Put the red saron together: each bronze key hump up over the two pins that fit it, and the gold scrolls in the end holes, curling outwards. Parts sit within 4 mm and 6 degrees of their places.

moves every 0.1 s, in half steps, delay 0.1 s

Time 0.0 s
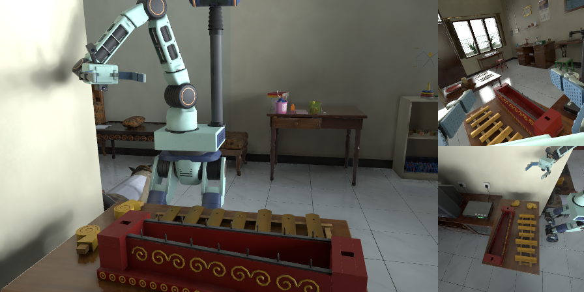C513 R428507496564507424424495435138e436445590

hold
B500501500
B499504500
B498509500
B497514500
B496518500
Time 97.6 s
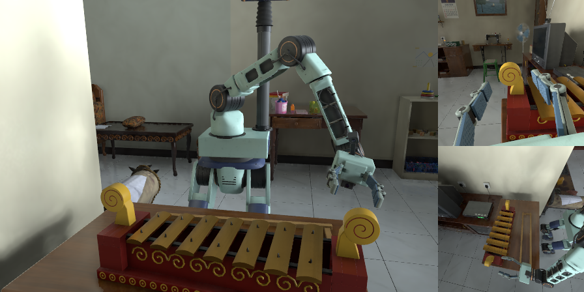C513 R574567427470507405407476528082e560489522

R505484526
R502496508500500502500
hold
hold
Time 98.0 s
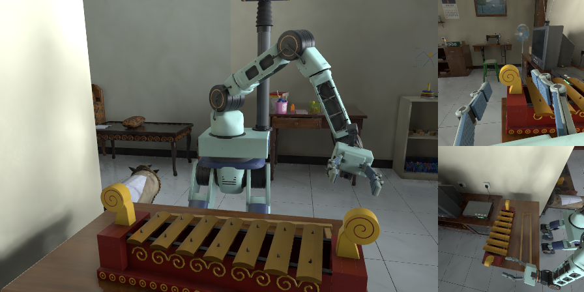C513 R576565432469507405407476528082e560485525

hold
hold
hold
hold
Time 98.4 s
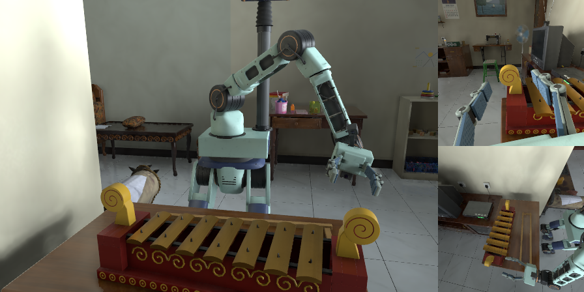C513 R576564432469507405407476528082e560485525

hold
hold
hold
hold
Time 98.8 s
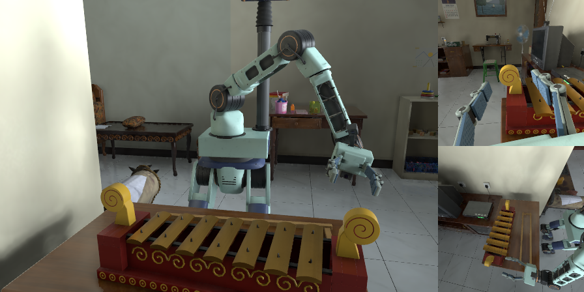C513 R576564432469507405407476528082e560485525

done
